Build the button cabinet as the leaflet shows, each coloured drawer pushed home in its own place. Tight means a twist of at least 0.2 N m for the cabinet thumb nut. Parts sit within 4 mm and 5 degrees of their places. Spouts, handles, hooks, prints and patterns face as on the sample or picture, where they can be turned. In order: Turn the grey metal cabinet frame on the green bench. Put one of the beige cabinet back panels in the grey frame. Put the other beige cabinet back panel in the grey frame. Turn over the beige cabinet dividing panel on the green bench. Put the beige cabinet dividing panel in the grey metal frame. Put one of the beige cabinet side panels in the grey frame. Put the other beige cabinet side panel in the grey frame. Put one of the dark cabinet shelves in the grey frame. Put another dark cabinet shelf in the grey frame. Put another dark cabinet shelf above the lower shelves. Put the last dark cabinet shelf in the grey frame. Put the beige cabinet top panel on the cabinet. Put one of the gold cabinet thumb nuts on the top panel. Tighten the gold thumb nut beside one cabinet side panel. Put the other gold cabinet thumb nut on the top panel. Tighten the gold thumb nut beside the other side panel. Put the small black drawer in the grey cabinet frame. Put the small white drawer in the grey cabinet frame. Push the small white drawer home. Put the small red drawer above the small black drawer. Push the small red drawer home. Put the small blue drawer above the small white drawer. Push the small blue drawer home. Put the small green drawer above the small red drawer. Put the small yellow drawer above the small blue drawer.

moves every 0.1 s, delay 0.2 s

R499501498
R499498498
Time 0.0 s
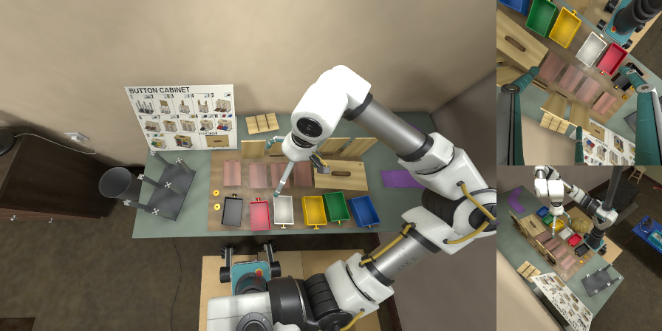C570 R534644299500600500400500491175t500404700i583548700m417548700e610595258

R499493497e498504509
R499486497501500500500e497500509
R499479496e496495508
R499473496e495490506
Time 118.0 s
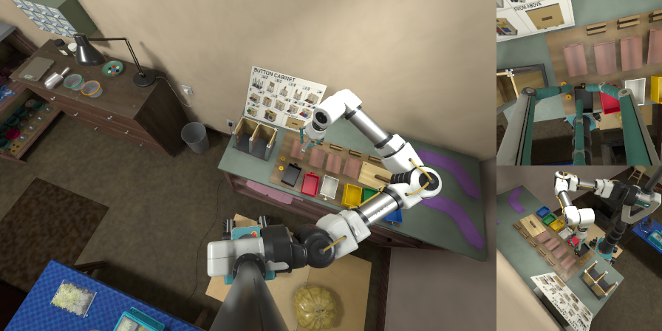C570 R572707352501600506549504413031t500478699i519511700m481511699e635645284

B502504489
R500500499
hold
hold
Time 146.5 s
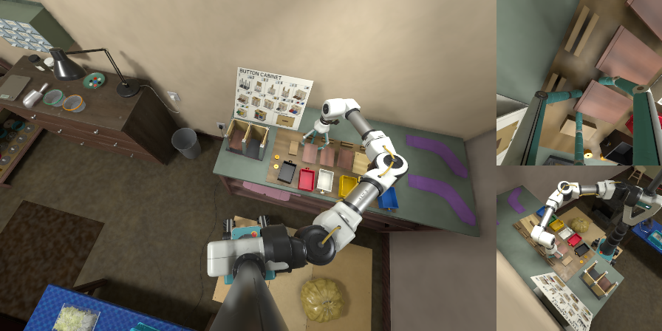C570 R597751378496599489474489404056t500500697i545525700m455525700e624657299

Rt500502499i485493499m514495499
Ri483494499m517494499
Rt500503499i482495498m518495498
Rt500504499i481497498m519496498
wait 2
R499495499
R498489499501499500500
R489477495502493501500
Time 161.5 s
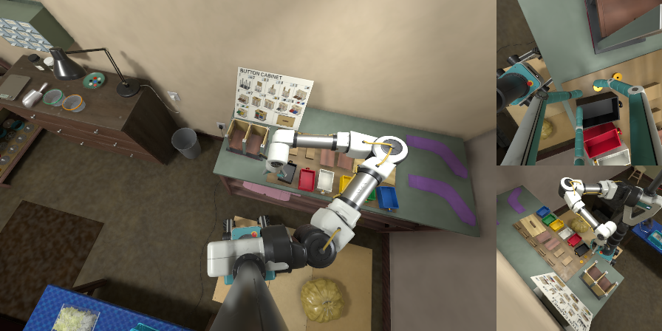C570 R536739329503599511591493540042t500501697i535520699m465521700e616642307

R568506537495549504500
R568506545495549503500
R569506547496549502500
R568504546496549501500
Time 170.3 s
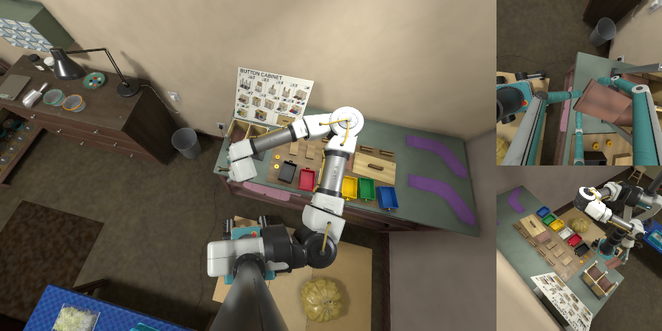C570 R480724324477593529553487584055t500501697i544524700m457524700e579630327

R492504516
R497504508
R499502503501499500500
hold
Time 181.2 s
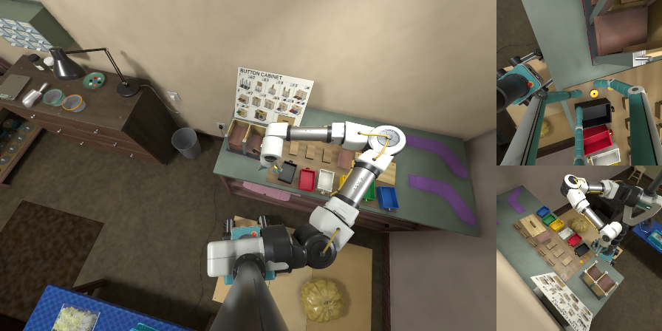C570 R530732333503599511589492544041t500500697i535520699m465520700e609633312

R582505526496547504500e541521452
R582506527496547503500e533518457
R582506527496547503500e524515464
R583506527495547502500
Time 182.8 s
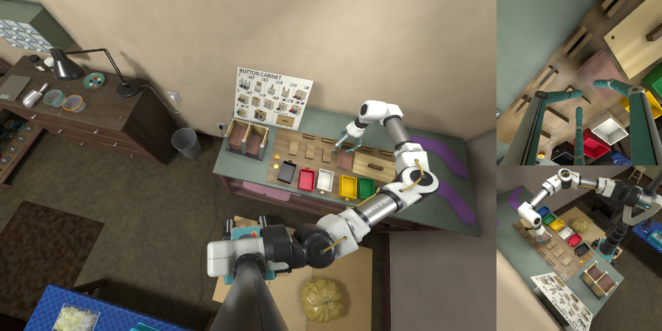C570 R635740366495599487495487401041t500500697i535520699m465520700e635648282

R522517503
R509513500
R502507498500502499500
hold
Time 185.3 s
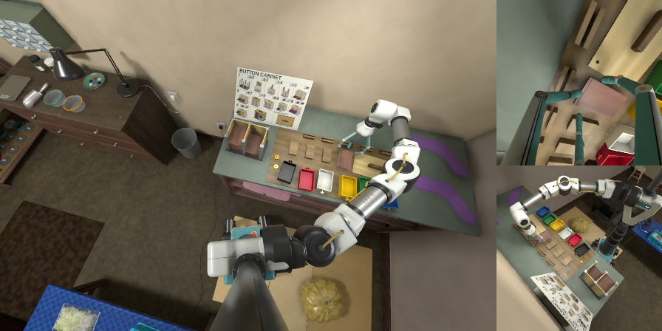C570 R649747369495599485468484406064t500500697i550529699m450529700e629653292

R497507494
R497503494
Rt500501500
hold
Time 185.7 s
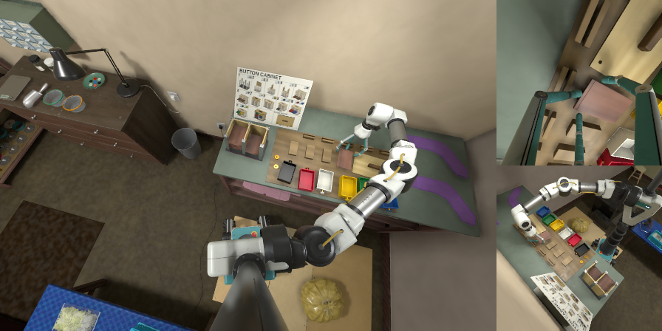C570 R648752368495599485468484406064t500500697i550529699m450529700e629655292

hold
hold
hold
Ri491494500m510495499
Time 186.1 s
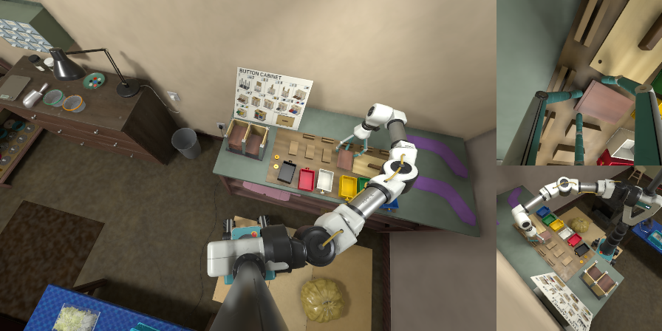C570 R648752368495599485468484406065t500501697i550529699m450529700e629655291

hold
Ri493496500m507496500
Ri492497500m507496500
Ri488496500m511494500
Ri484494499m515493499
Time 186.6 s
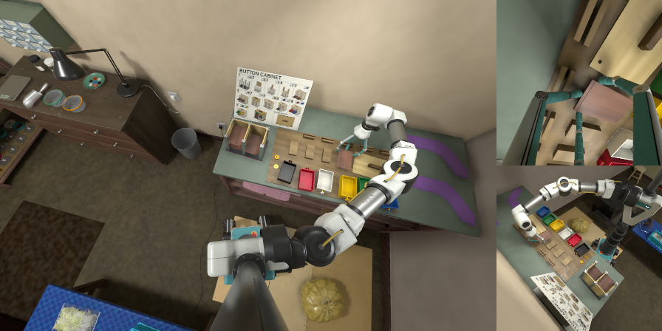C570 R648752368495599485468484406056t500501697i545525700m455525699e629655291

Ri483494499m517494499
Rt500501499i482495498m519496498
Ri481496498m520498498
hold
hold
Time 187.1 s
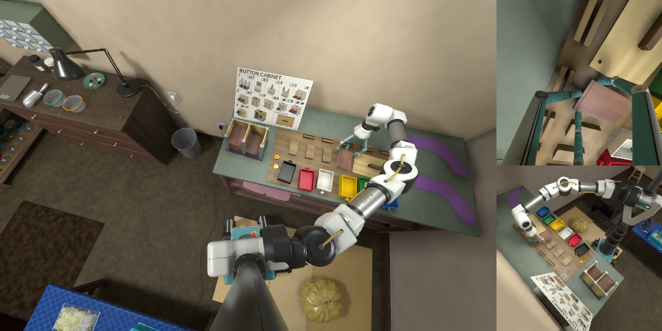C570 R648752368495599485468484406053t500500697i544524700m456523700e629655291

R499495498
R498489498500499500500
R490477497502493501500
R478467493503485503500
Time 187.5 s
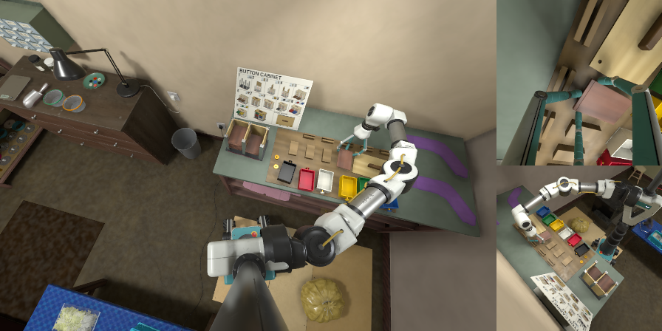C570 R648752368495599485468484407053t500500696i544524700m456523700e629655292

R462460487506474505500e510481483
R448458482508465506500e514483477
R438458479509458507500
R434458478510455507500
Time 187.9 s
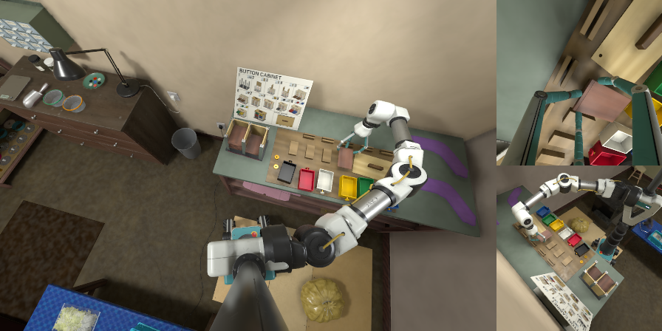C570 R643744367494599487482486403054t500500696i544524700m456524700e632651286

R431459477510454506500
R429461476511454505500
R427465473511456504500
R424471471510459504500
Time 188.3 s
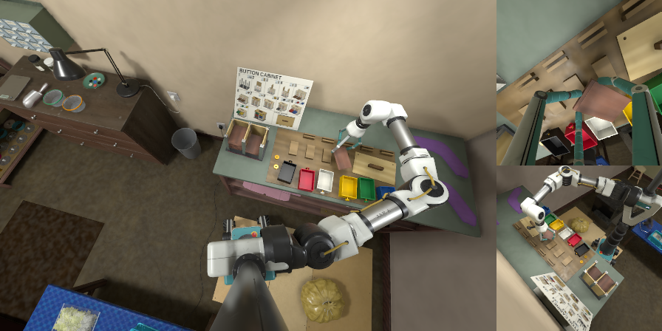C570 R623730362492600495529498404054t500500696i544524700m456524700e639648273

R422478469509462503500
R421485467508466502500e498496504
R421493465508470502500e496493507
R421498464507473501500
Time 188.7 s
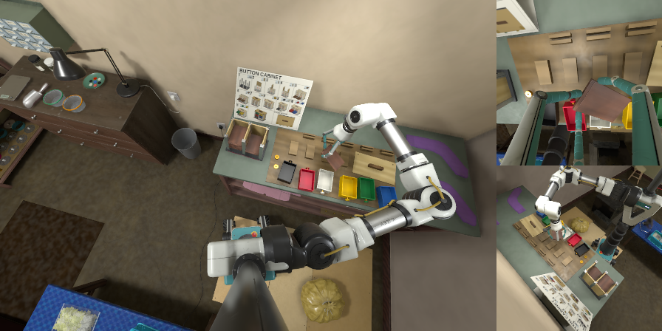C570 R599720355489599503569510428054t500500696i544524700m456524700e641649267

R421502463507475501500
R420503463506476501500
R420504463506477501500
R420503462506477500500
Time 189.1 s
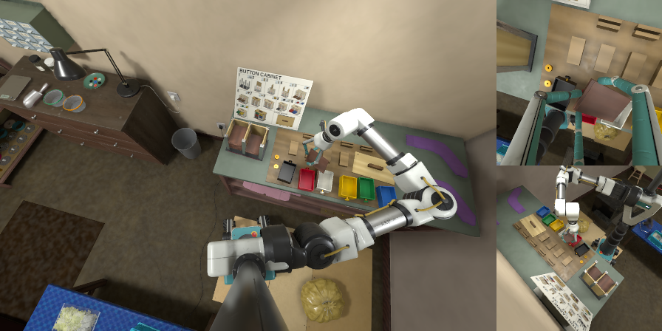C570 R574719345487599508588515455054t500500696i544524700m456524700e641647268

R421504462507477500500e476481545
R420504463507477500500
R420504463507477499500
R420504463507476499500
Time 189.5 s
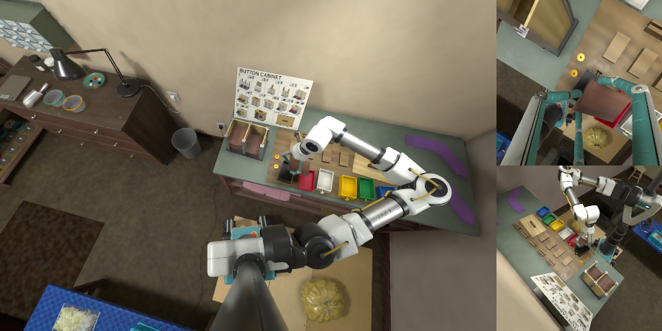C570 R549720334485598511596517479054t500500696i544524700m456524700e636643278

R421504465509472498500e443476565
R423504467510468498500e436477562
R431504474513463497500e437479553
R441504482514459496500
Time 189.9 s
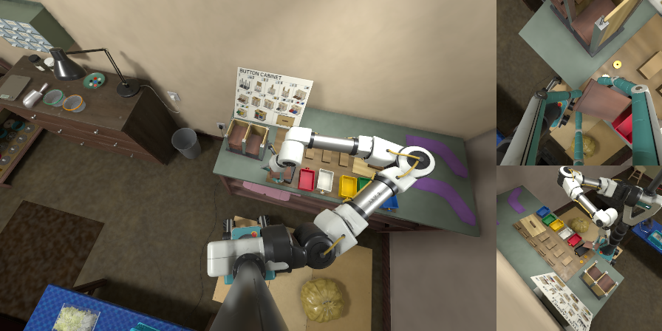C570 R524721323483597515599516507054t500500696i544524700m456524700e623635298

R455503491515457494500
R466503498516456493500
R475502504517456492500e478495512
R480503508517457492500e484495507
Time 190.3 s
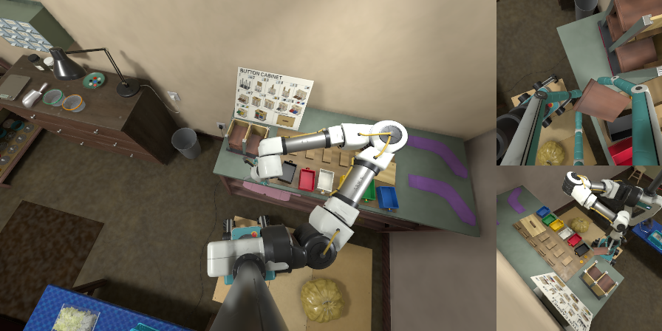C570 R505722317480596522587507549054t500500696i544524700m456524700e603627313

R485504512516462492500e490499505
R489506515514468493500e495503503
R494507513509479495500
R498507510505488497500
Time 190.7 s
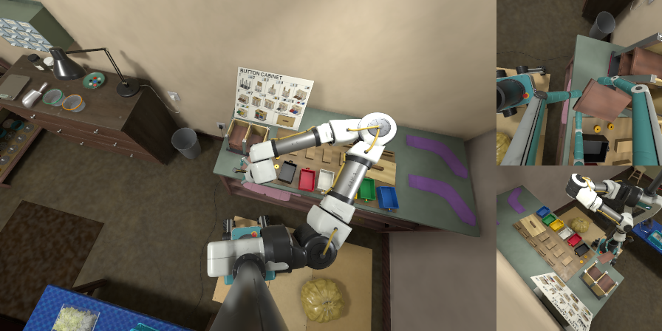C570 R498722320477593529555488583054t500500696i544524700m456524700e596624317

hold
hold
hold
hold
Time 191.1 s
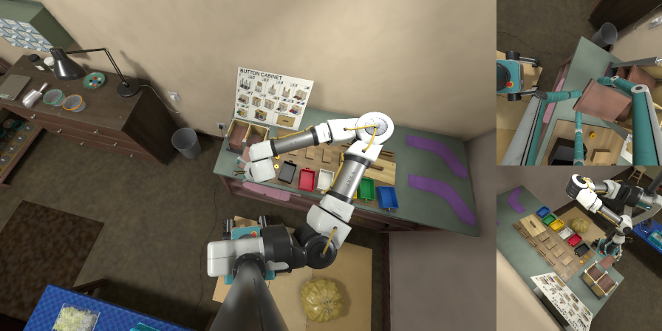C570 R497724325475592531538479590054t500500696i544524700m456524700e596625318

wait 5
R500501503
R502502507
R503502512500501499500
R504503516499501497500
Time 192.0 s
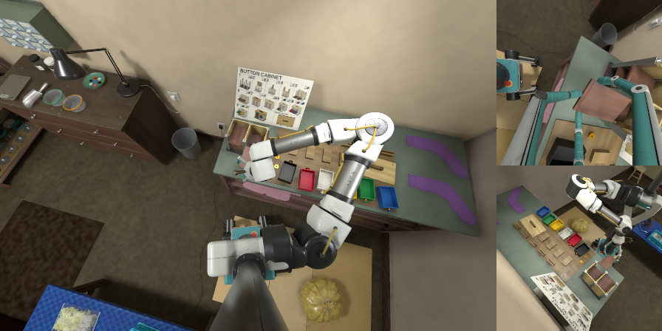C570 R497725326475592532537479590054t500500696i544524700m456524700e596625318

R503503519498500491500
R502505522496500485500
R501505523494500481500
R501506524493500479500
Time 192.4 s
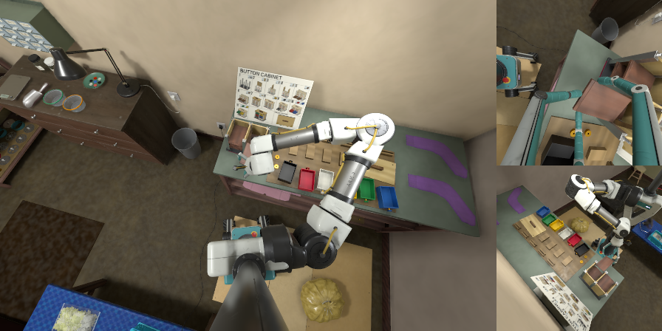C570 R499726331480593530537478590054t500500696i544524700m456524700e596626318

R503506527494500481500e463500515
R505506530495500484500e472502512
R507505530497500490500
R508505528
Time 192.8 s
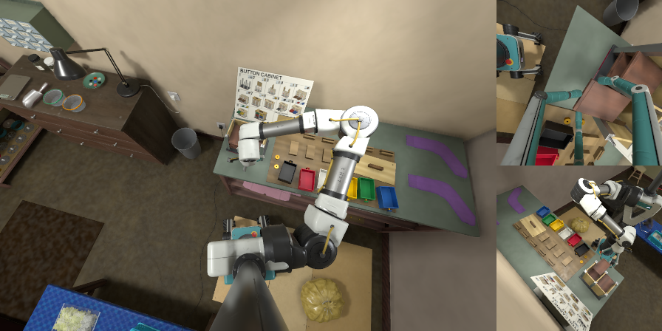C570 R502728339501597523532478592054t500500696i544524700m456524700e585623322

R507505521
R505504514
hold
hold
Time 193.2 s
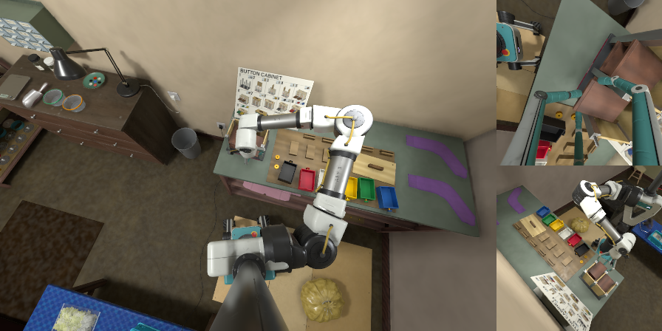C570 R505729348507597521530478593054t500500696i544524700m456524700e582624323

hold
hold
Rt500501500i507504500m493504500
Rt500501501i513507500m487507500
Rt500502501i516509499m484509499
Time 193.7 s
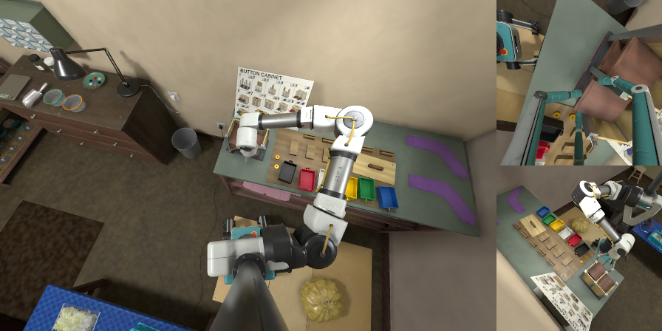C570 R505730349507597521531478593054t500500696i544524700m456524700e583625323

Rt500501500i506503499m494503499
Rt500500499i498499500m504498500
Ri492496501m508496501
Rt500499500i490495501m506497501
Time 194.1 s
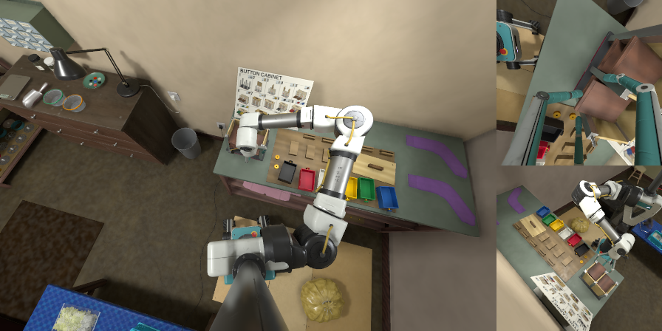C570 R505730349507597522530477593073t500502697i555530699m443531699e582624324

Ri497499500
Ri502502499m501500499
Rm500501499
hold
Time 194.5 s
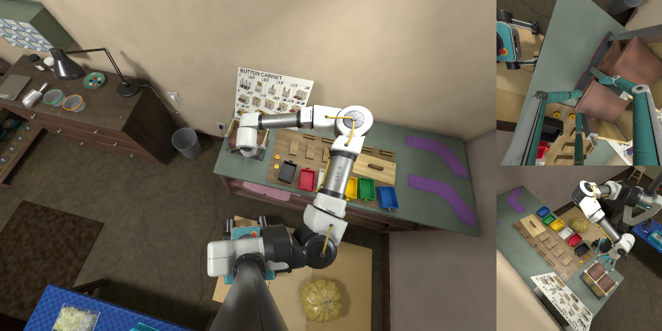C570 R505730349507597522530477593062t500501697i547526700m450528700e582624323

Ri501501500m499501500
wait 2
R497500494
R496501489499500500500
R494501484
R494501482499500500500
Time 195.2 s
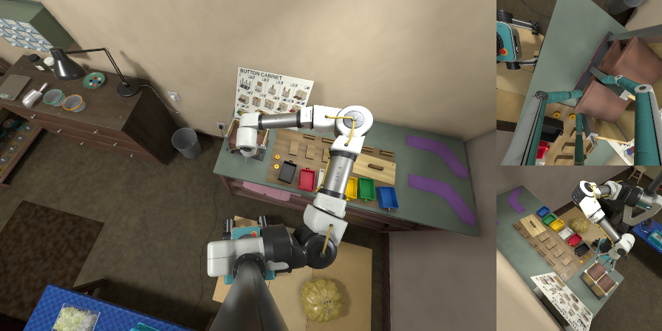C570 R505730349507597522531477593065t500501697i550529700m450529699e582624323

R494501484499500500500
R496500488
hold
hold
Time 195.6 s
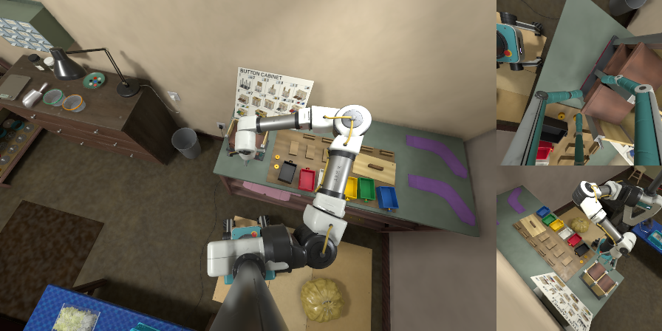C570 R504730344507598521530478593065t500501697i550529700m450529699e581624324

hold
hold
Ri485492500m515492500
hold
Rm512493500
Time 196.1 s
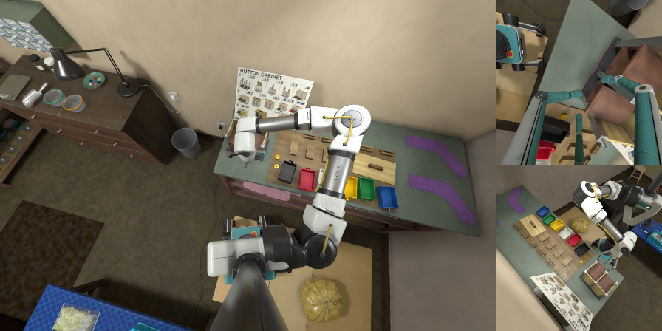C570 R503730343507598520530479593065t500501697i550529700m450529699e581624324

hold
Ri499499500
hold
hold
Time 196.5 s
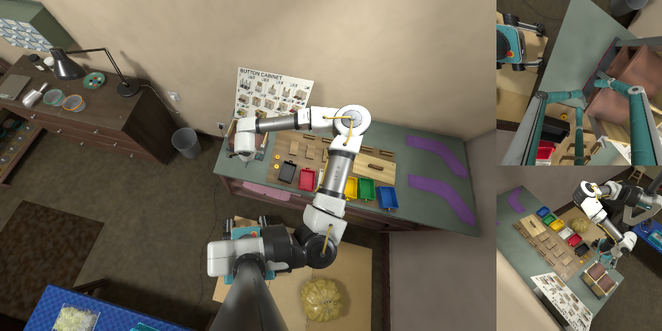C570 R503730343507598520530479593042t500501697i535520700m465520700e581624324

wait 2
R499501501
R500501504
R501501506
R502500507
R501500506
R501500505
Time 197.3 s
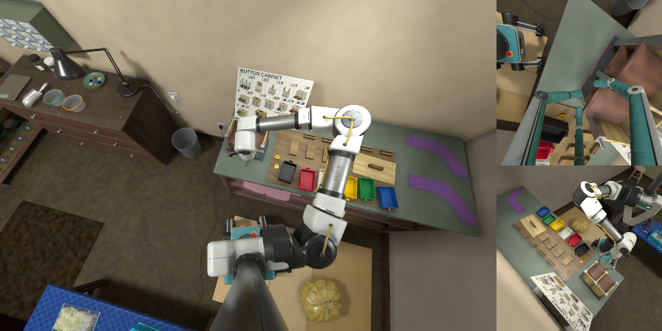C570 R504730345507598520530479593042t500501697i535520700m465520700e581625324

hold
hold
hold
hold
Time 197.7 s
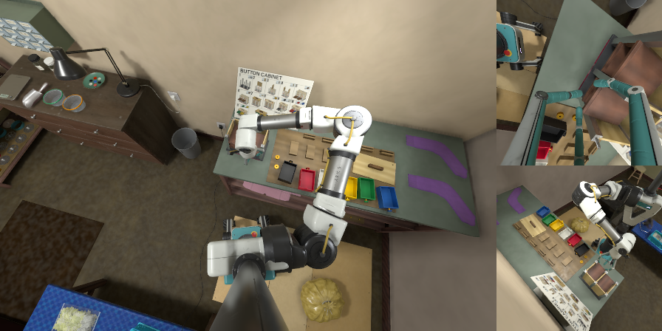C570 R504730346507598520530479593042t500501697i535520700m465520700e582625324

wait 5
R499501500
R499501501
R499501503
R500500503
R501500504
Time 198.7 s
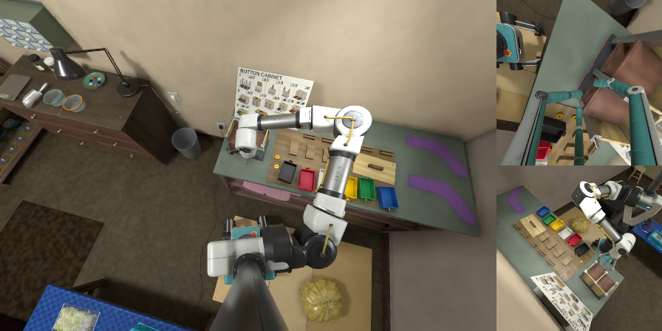C570 R504730347507598520530479593042t500501697i535520700m465520700e582625324

R501500504
R501501504
R500501503
R500501502
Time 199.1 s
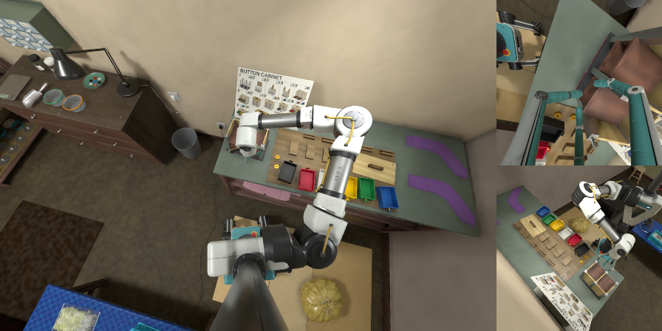C570 R505730349507598520530479593042t500501697i535520700m465520700e583625324

hold
hold
hold
hold
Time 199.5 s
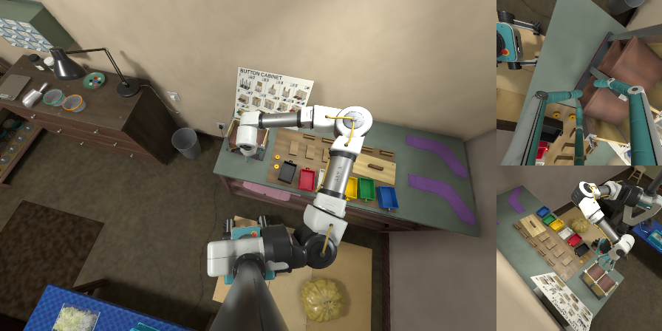C570 R505730350507598520530479593042t500501697i535520700m465520700e583626324

hold
R499500498
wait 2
R499498491t500470503i489494500m510494500e499499500
R502497483500502500500t500465503i494497500m505497500e503499499
R519498474500508502500e519500492
R540500468500515503500t500491500e541502483
R560503465500522505500
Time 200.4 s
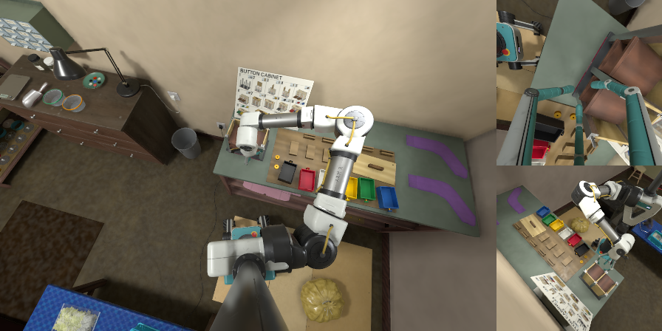C570 R505729348507598520531479593048t500475700i528516700m471516700e583624323

R572504464500526506500
R578505468499531506500
R582505474499534506500e579521443
R583505483499538507500e578532434
